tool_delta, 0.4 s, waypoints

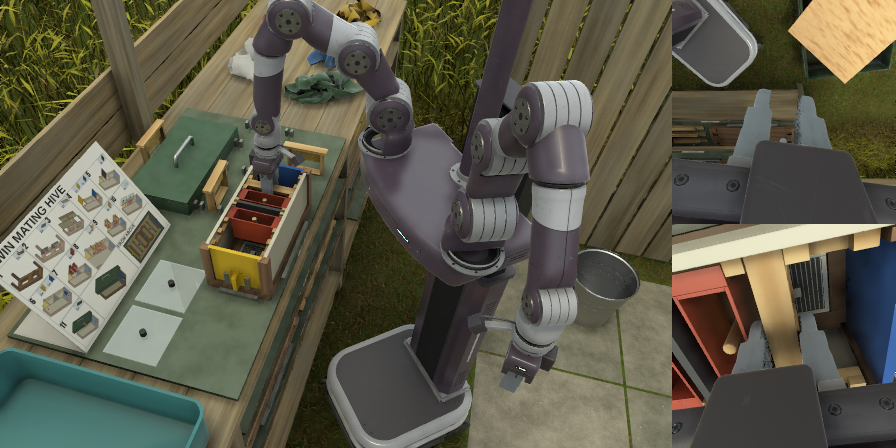R -145 1003 1068, 0 100 -1, 28 1 96, 29. L 336 881 465, 1 100 0, -44 0 -90, 24. Base. Camera 1151, 2 73 68, 100 -3 0

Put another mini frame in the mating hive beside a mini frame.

R500505468500499500500 L500500500
